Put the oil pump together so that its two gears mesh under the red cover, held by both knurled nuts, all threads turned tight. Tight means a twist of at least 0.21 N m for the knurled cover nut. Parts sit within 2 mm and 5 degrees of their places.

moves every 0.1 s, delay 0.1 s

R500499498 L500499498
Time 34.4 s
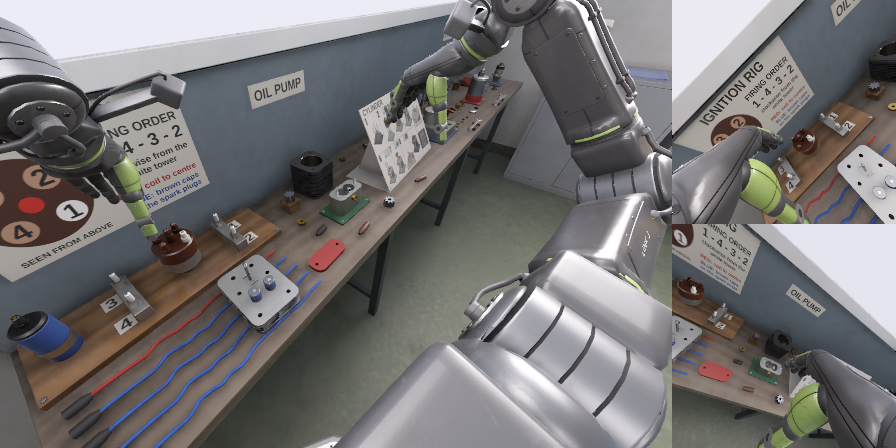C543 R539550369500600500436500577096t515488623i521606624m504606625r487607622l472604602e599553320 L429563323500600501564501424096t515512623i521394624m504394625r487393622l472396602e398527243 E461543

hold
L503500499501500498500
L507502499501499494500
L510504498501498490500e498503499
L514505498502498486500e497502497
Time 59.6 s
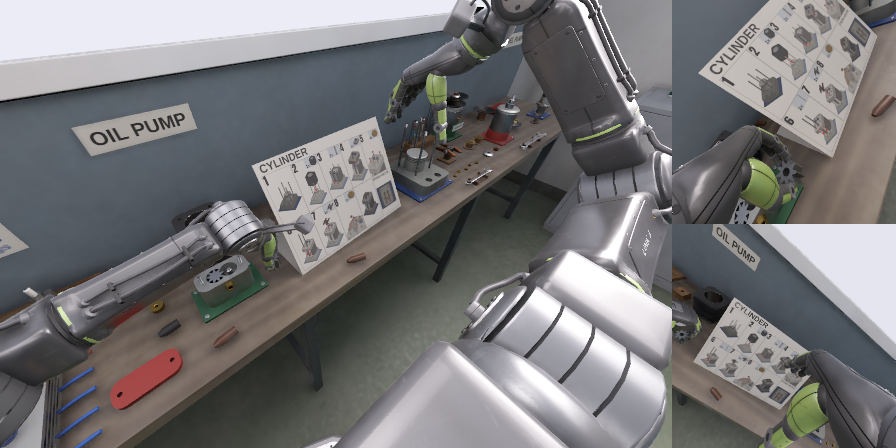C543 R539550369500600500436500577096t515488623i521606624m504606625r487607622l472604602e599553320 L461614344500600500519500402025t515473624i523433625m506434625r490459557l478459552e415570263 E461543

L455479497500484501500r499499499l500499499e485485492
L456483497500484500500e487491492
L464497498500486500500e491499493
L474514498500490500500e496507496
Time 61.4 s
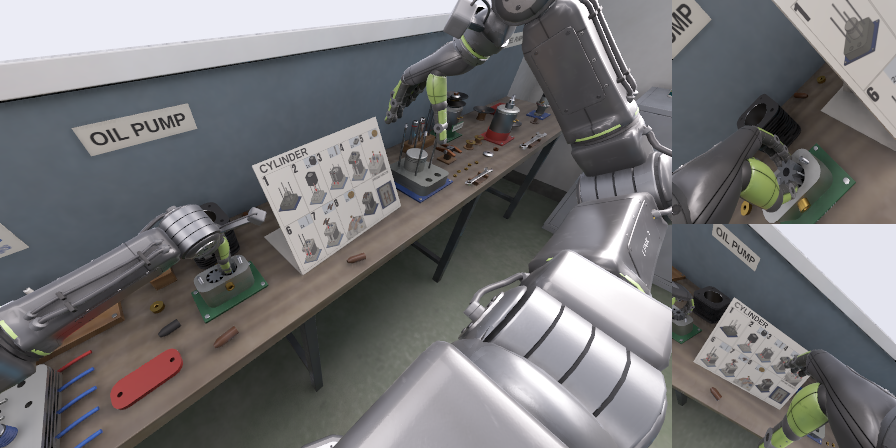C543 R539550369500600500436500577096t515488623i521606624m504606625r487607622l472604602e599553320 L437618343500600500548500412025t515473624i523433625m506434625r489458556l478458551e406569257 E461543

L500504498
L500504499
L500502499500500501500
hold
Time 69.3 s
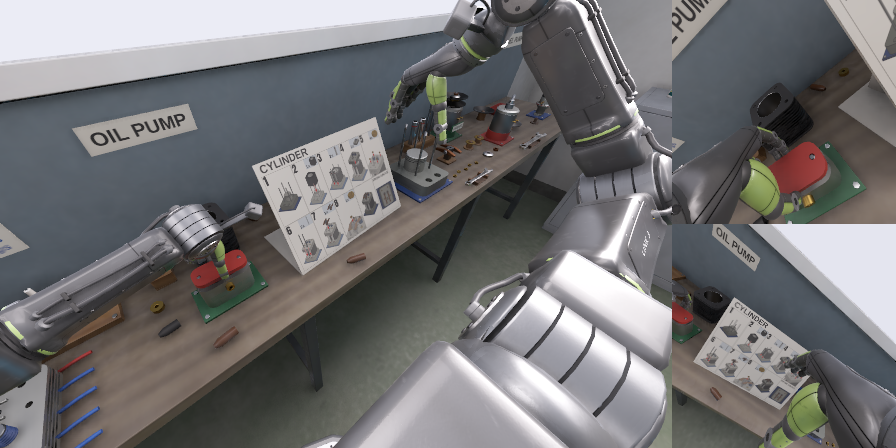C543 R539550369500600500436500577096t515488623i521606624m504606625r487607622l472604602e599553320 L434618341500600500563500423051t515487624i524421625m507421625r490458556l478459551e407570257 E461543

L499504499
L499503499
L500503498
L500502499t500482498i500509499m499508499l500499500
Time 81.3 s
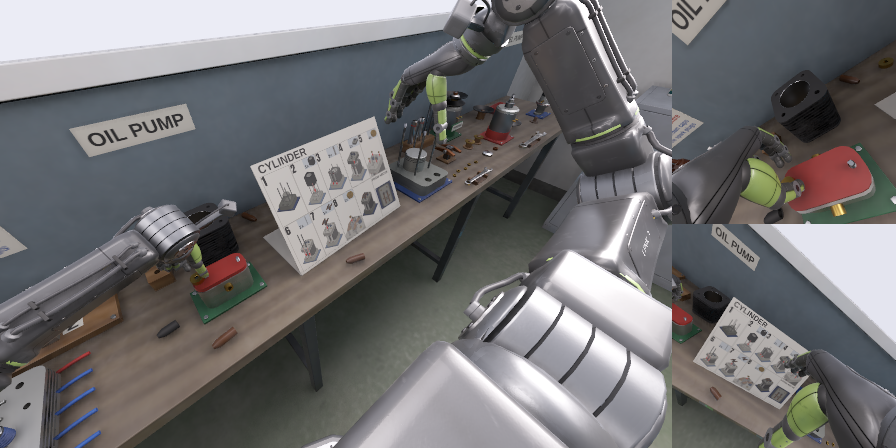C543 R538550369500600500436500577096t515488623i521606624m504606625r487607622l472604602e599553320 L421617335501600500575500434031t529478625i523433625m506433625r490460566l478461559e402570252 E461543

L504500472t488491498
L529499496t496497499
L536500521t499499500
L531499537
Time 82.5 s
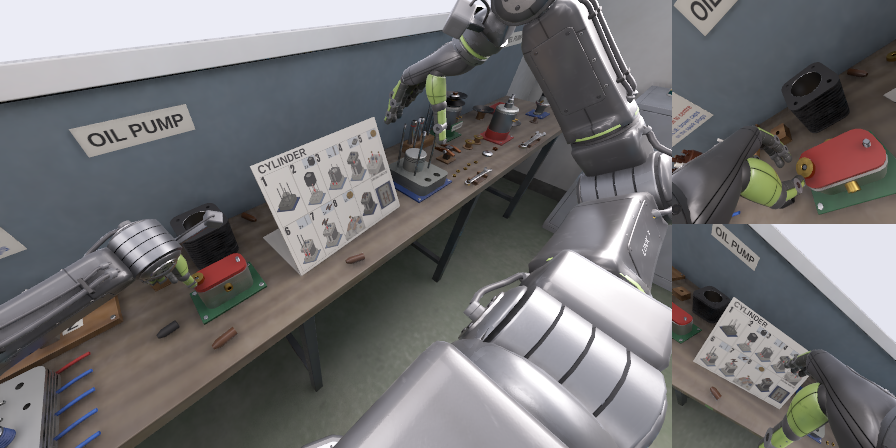C543 R538550369500600500436500577096t515488623i521606624m504606625r487607622l472604602e599553320 L420617327500600500576500435025t522473624i523433625m507433625r490460566l478461559e396570246 E461543

L534501526t494500500
L529500540t498500500
L512499535e523494522
L486498517t502500500
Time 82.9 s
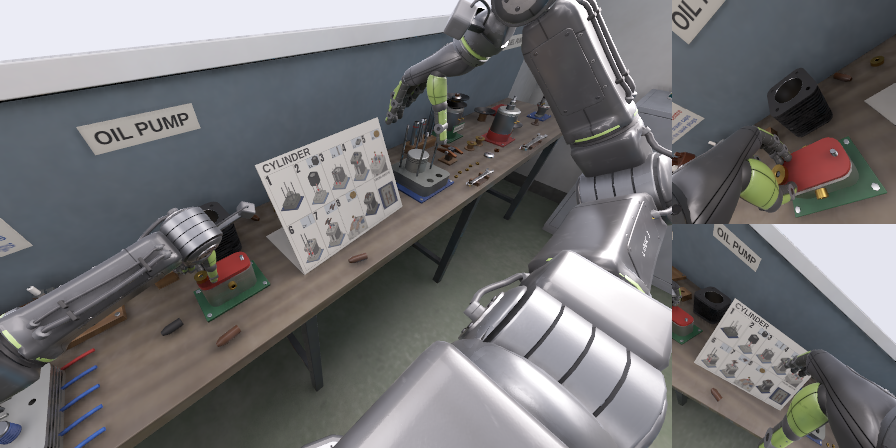C543 R539550370500600500436500577096t515488623i521606624m504606625r487607622l472604602e600553320 L432618338500600499576499435028t514474624i523432626m506431625r490460566l478461559e407571256 E461543

L466497490
L462497468
L478499460t496499500
L494501461t486499501e483501481
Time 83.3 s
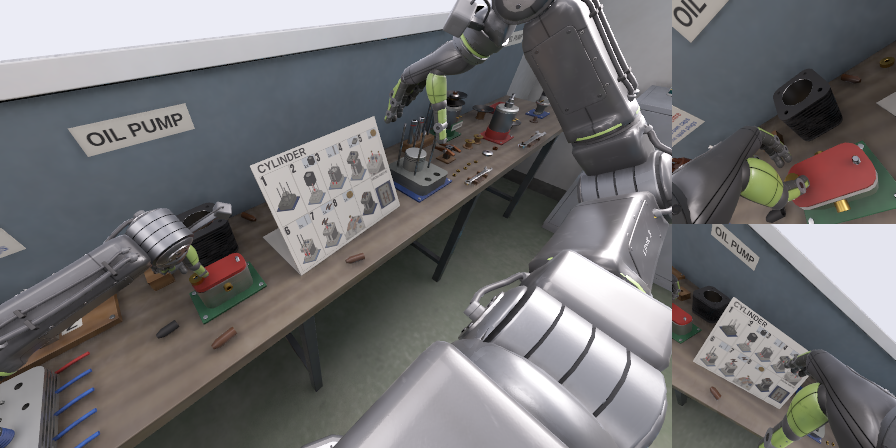C543 R538550369500600500436500577096t515488623i521606624m504606625r487607622l472604602e599552319 L420617333501600501575500434028t537476623i523433625m507433625r490460566l478461559e400570250 E461543

L516506480t484498501e502501502
L532502508t491499500
L518500520t495499500
L502499521t498500500i501501500
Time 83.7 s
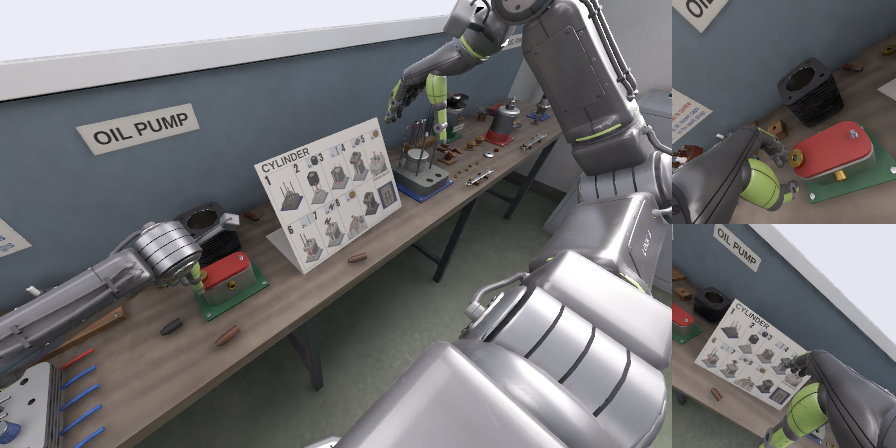C543 R539550370500600500436500577096t515488623i521606624m504606625r487607622l472604602e600553321 L426618329499600499577500436027t515474625i521431626m507433625r490460566l478461559e400571251 E461543

L498499514i502504499
hold
Li501500500
Lt501497499
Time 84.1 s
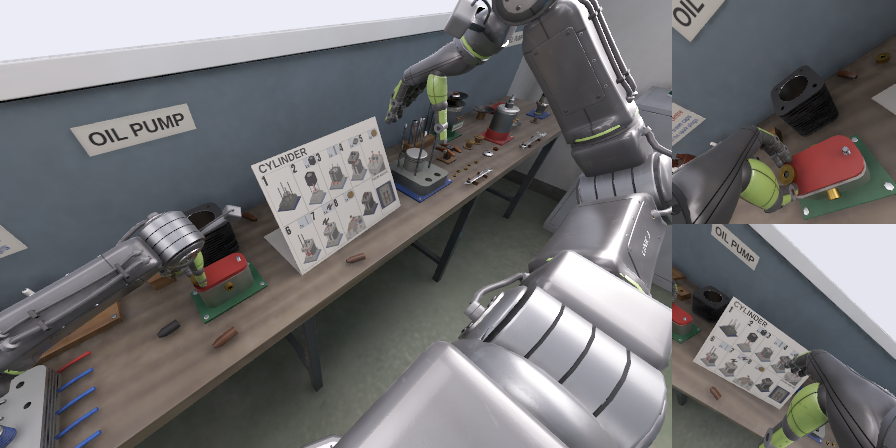C543 R539550369500600500436500577096t515488623i521606624m504606625r487607622l472604602e599553320 L425618333500600499576500435028t514476625i523433625m507433625r490460566l478461559e401571252 E461543

Lt501497499
Lt500496499
Lt500501499i500495500m500495500
L499498499t499502499
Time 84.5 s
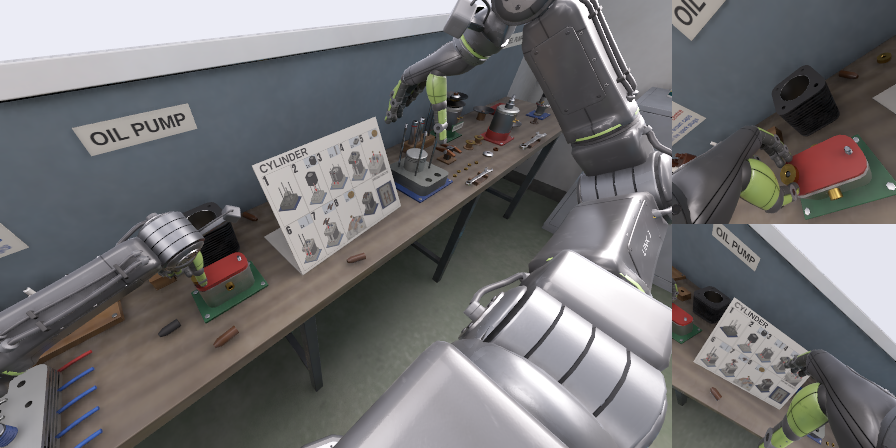C543 R539550369500600500436500577096t515488623i521606624m504606625r487607622l472604602e599553320 L425618334500600500576500435029t516476625i524433625m507433625r490460566l478461559e402571252 E461543

hold
Lt499501500
hold
hold
L500492498
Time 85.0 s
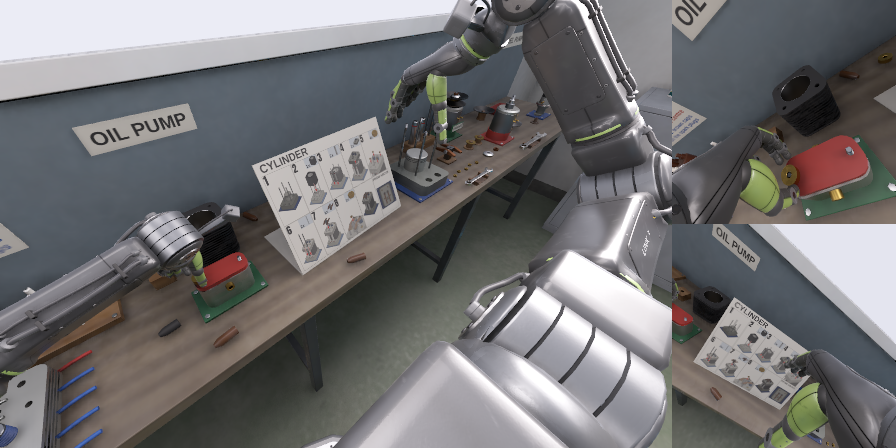C543 R539550369500600500436500577096t515488623i521606624m504606625r487607622l472604602e599553320 L424618334500600500576500435036t515479624i524428625m507428625r490460566l478461559e402571252 E461543

L499482497500501500500
L491477491500503500500t500502500i500498500m500497500
L479478481500506500500
L468484473500508500500e472490469
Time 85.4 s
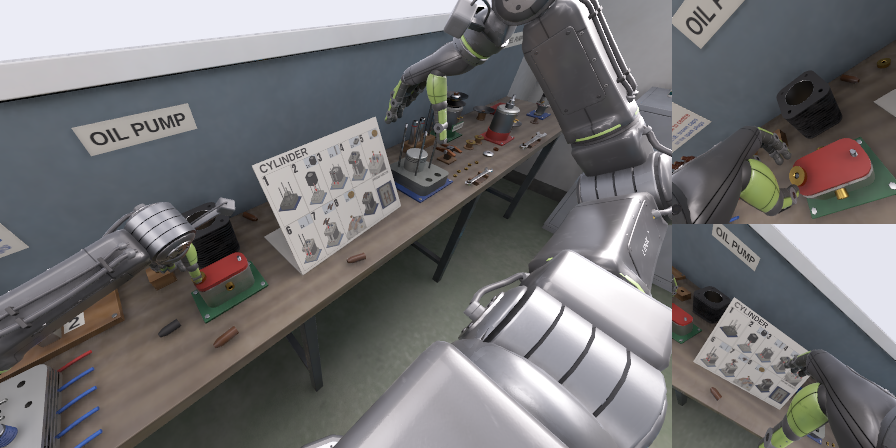C543 R539550369500600500436500577096t515488623i521606624m504606625r487607622l472604602e599553320 L423612332500600500574500433037t515479624i524427625m507428625r490460566l478461559e399568250 E461543

L463489469500508500500e470492461
L463492468500508499500e473496458
L464494468500509499500e476498455
L463495468500509500500e480497455
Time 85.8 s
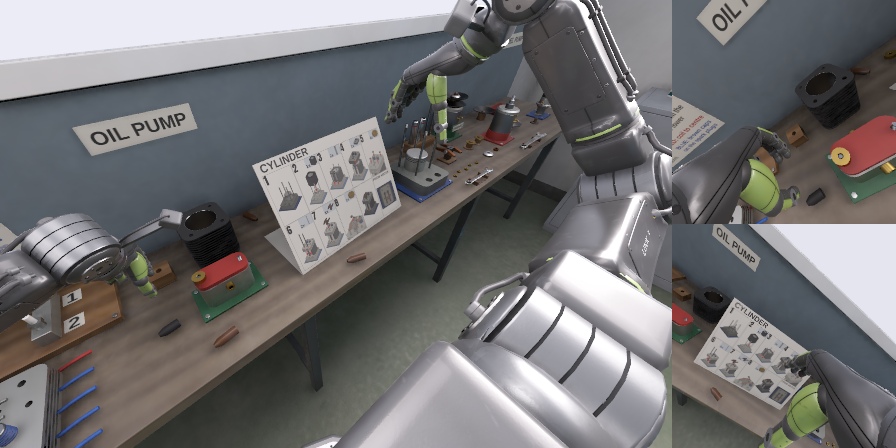C543 R539550369500600500436500577096t515488623i521606624m504606625r487607622l472604602e600553320 L408606320500600500566500425040t515481624i524426625m507425625r490460566l478461559e387565234 E461543

L463495468500508500500e483496454
L463495469500508500500
L462494469501509500500
L463495469500508500500
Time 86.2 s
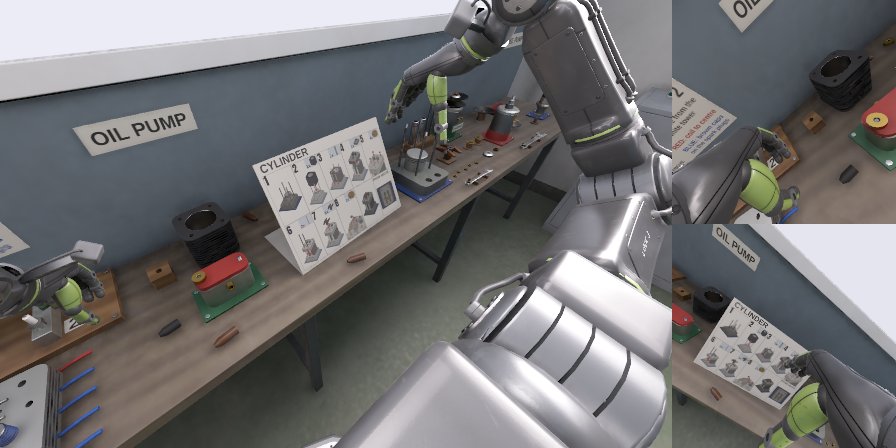C543 R539550370500600500436500577096t515488623i521606624m504606625r487607622l472604602e600553320 L392605306499600500555500417040t515481624i524426625m507425625r490460566l478461559e379564213 E461543

L465495470500507500500
L470496474500507499500
L477496480500506499500
L486497487500503500500
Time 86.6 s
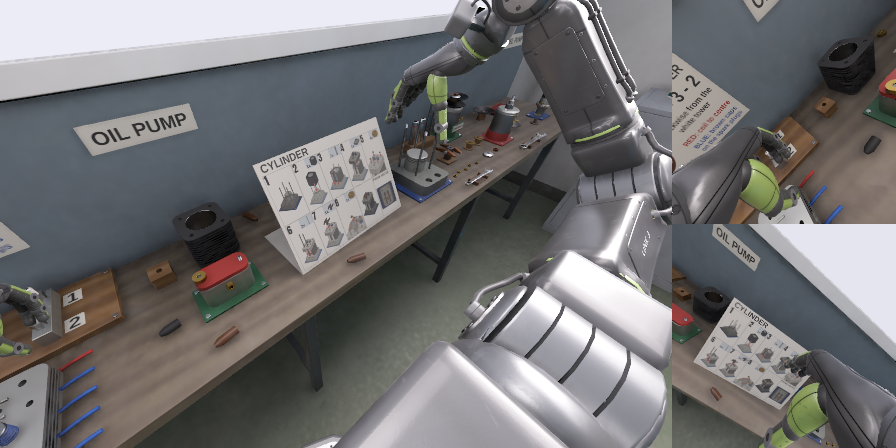C543 R539550370500600500436500577096t515488623i521606624m504606625r487607622l472604602e600553321 L377603294500600500545500411040t515481624i524426625m507425625r490460566l478461559e378563196 E461543

hold
L499499498
hold
hold
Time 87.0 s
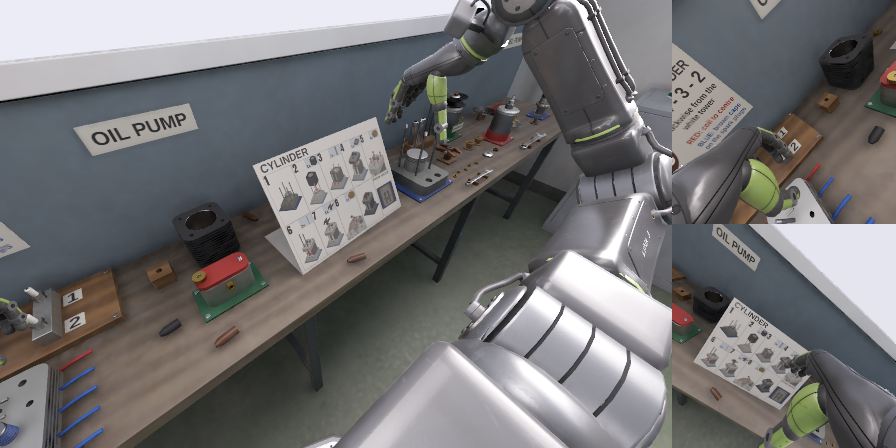C543 R539550370500600500436500577096t515488623i521606624m504606625r487607622l472604602e600553320 L373602291500600500542500409040t515481624i524426625m507425625r490460566l478461559e378562193 E461543

B501499497
B505497487
B510495473
B515492459
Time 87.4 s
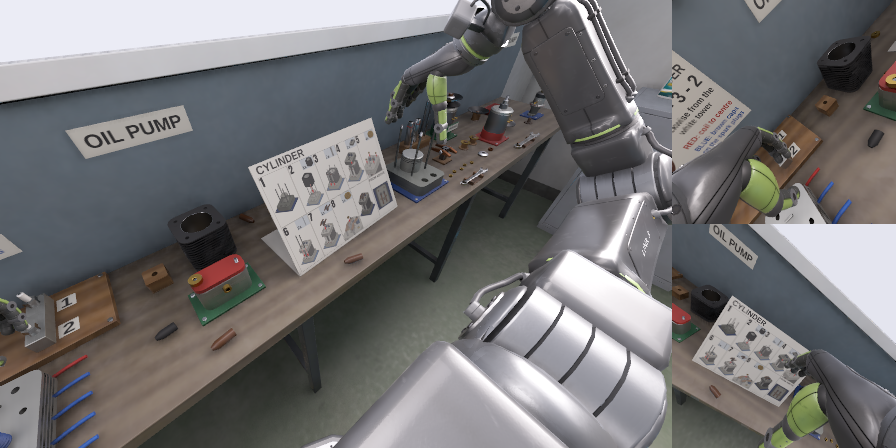C543 R539550370500600500436500577096t515488623i521606624m504606625r487607622l472604602e599553322 L373602291500600500543500409040t515481624i524426625m507425625r490460566l478461559e378562192 E461543

B519489448
B522486439
B524484432
B525484428
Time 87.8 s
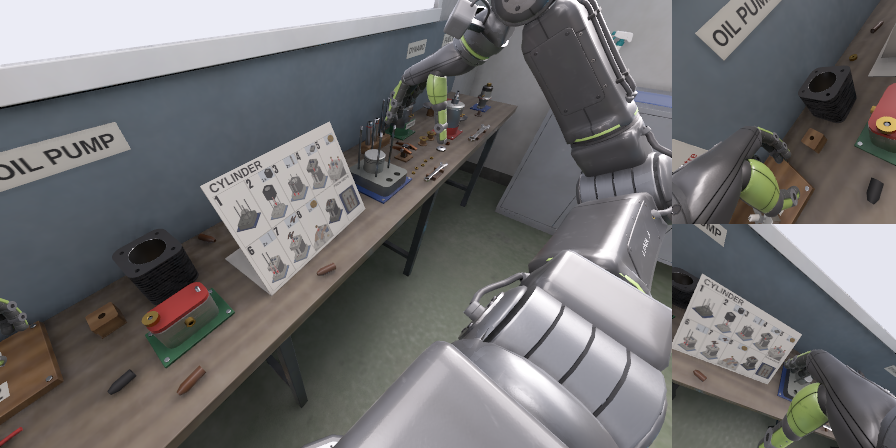C543 R539550370500600500436500577096t515488623i521606624m504606625r487607622l472604602e598553322 L373602291500600500542500409040t515481624i524426625m507425625r490460566l478461559e379562188 E461543

B525484428
B525484430
B523485434
B520487442
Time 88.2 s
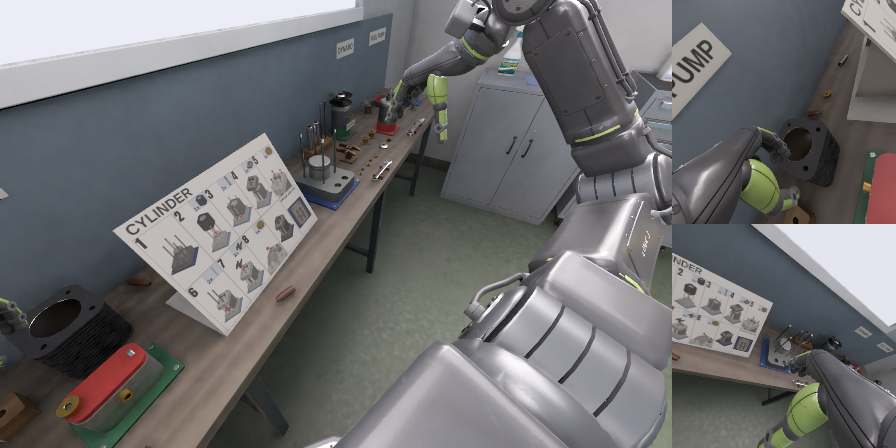C543 R539550370500600500436500577096t515488623i521606624m504606625r487607622l472604602e598553321 L373602290500600500542500409040t515481624i524426625m507425625r490460566l478461559e379562188 E461543

B517490452
B513493464
B508496477
B503498491
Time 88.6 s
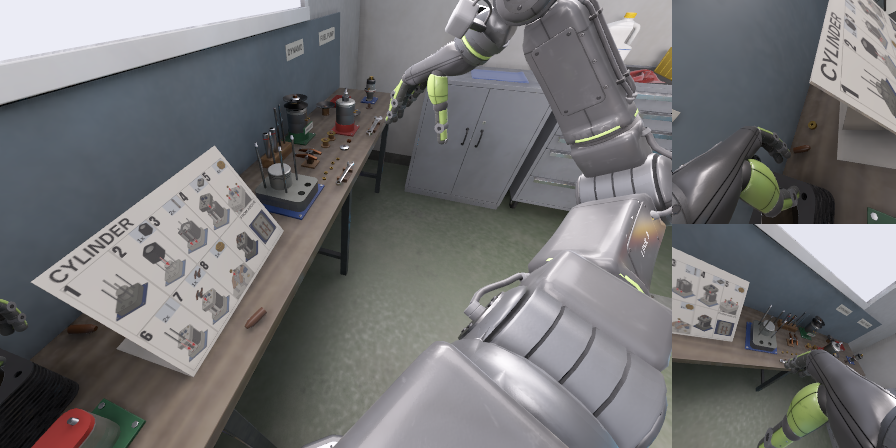C543 R539550369500600500436500577096t515488623i521606624m504606625r487607622l472604602e599553320 L373602290500600499542500409040t515481624i524426625m507425625r490460566l478461559e378562190 E461543

hold
hold
hold
L500500501
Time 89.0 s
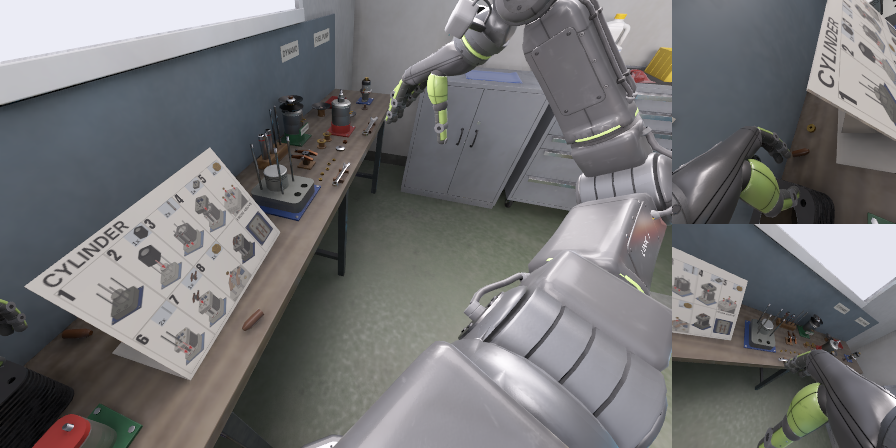C543 R539550370500600500436500577096t515488623i521606624m504606625r487607622l472604602e600553321 L373602290500600500543500409040t515481624i524426625m507425625r490460566l478461559e378562193 E461543

hold
hold
hold
hold
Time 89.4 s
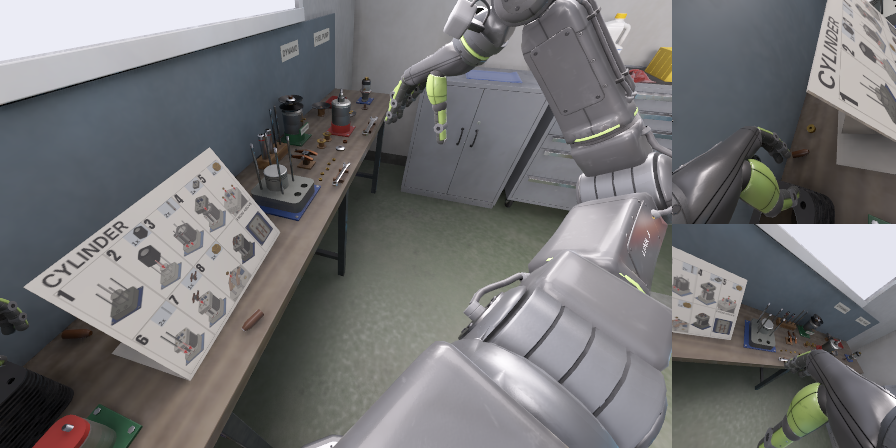C543 R539550370500600500436500577096t515488623i521606624m504606625r487607622l472604602e600553320 L373602291500600500542500409040t515481624i524426625m507425625r490460566l478461559e378562193 E461543

E507500
E528500
E558499
R500499499 E591499
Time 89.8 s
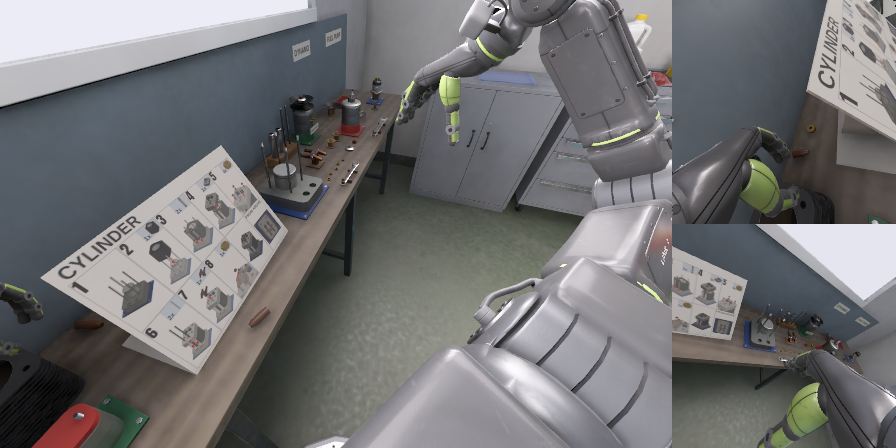C543 R548550367500600500441500581096t515488623i521606624m504606625r487607622l472604602e605553314 L377602299500600500537500407040t515481624i524426625m507425625r490460566l478461559e376562201 E464543

E619498
E638498
E645498
E640498
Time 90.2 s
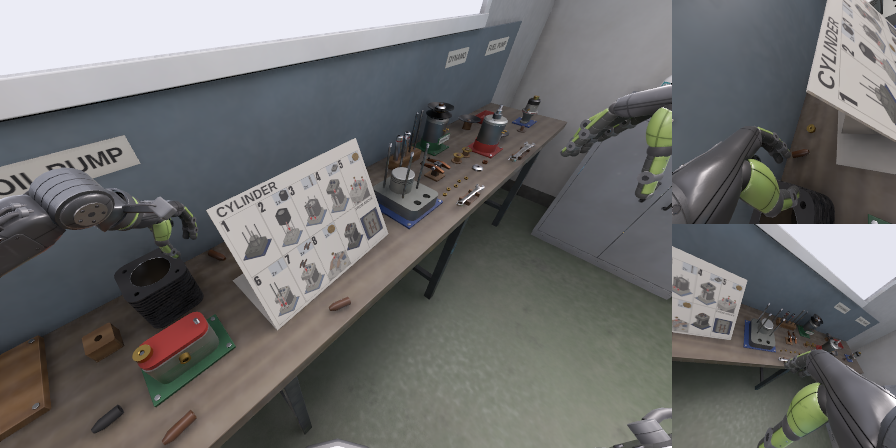C543 R610550326500600500489500599096t515488623i521606624m504606625r487607622l472604602e634553252 L428603351500600500486500401040t515481624i524426625m507425625r490460566l478461559e378562267 E494543

E624498
E597499
E562499
hold
